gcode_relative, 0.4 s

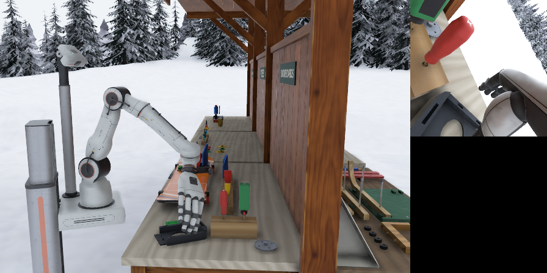R 403 -402 84, -31 -1 -95, 5 -100 0, 136, tips 21 -16 175, 30 148 177, 6 149 178, -18 150 173, -40 147 146. Base. Camera 45 -1780 677, 30 94 -17, 95 -30 0

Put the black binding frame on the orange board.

G91 G1 X6.2 Y12.7 Z-2.2 A0.0 B0.0 C0.3 S136.3
